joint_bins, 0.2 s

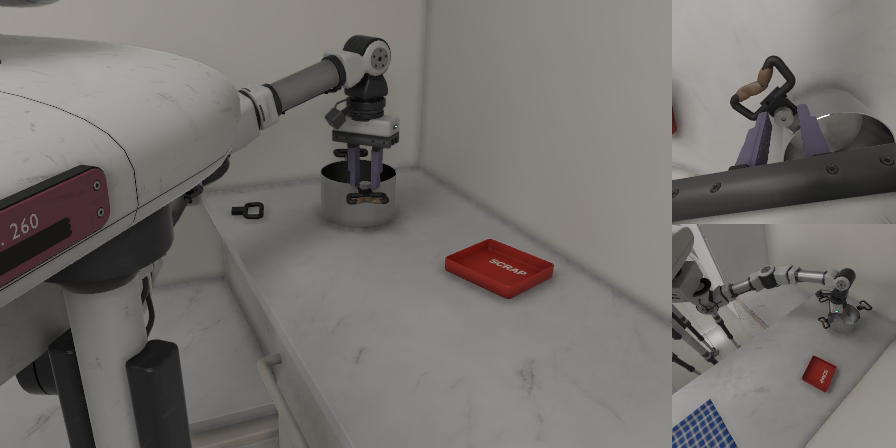R joints -17 104 83 48 83 104 154, 893 -96 108, 0 -1 -100, 13 99 -1, 30. Torso joints 444. Base. Camera -207 -430 518, 86 31 -40, 34 -94 0

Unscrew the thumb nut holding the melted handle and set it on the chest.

128 128 128 127 128 128 139 28 128 128 128 128
